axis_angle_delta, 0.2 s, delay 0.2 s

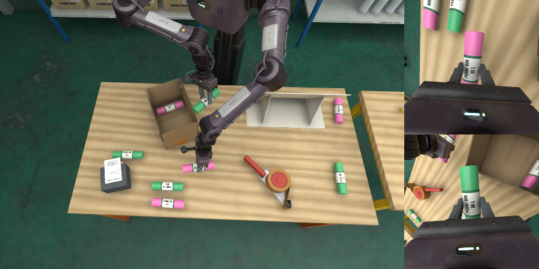R 393 132 245, 27 25 -93, -21 -93 -31, 39. L 636 234 72, 32 0 -95, -75 -61 -26, 39. Base. Camera 898 418 1153, -35 -21 -91, -51 86 -1

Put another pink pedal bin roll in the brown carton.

right position: 10.6 -6.5 0.6; rotation: 0.23 -0.10 -0.97 21.2; gripper: 3.7
left position: 0.0 -0.1 0.0; gripper: 3.6
